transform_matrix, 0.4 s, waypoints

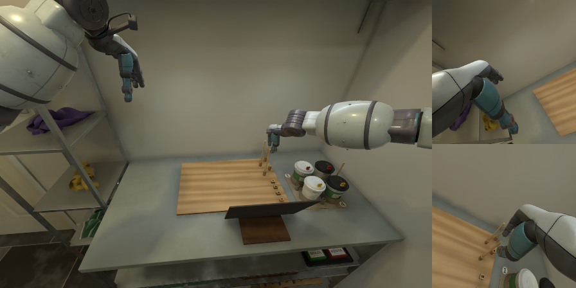R 804 -378 225, 9 -2 -100, 99 -13 10, 17, tips 21 32 153, 23 85 155, 9 54 93. L 743 196 561, 0 0 -100, -100 0 0, 119, tips 22 14 152, 30 -130 154, 6 -130 154. Base. Camera 138 -10 748, 81 -10 -58, -12 -99 0
right matrix: 0.129 0.987 0.095 0.804 0.992 -0.128 -0.016 -0.378 -0.003 0.096 -0.995 0.225; gripper: 0.017; thumb: 0.021 0.032 0.153; index: 0.023 0.085 0.155; middle: 0.009 0.054 0.093
left matrix: 0.000 -1.000 -0.001 0.743 -1.000 0.000 0.004 0.196 -0.004 0.001 -1.000 0.561; gripper: 0.119; thumb: 0.022 0.014 0.152; index: 0.030 -0.130 0.154; middle: 0.006 -0.130 0.154
base: 0.000 0.000 0.000

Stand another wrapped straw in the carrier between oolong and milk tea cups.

right matrix: 0.128 0.987 0.094 0.805 0.992 -0.127 -0.016 -0.378 -0.004 0.095 -0.995 0.216; gripper: 0.013; thumb: 0.021 0.036 0.153; index: 0.023 0.081 0.155
left matrix: 0.000 -1.000 -0.001 0.743 -1.000 0.000 0.004 0.196 -0.003 0.001 -1.000 0.561
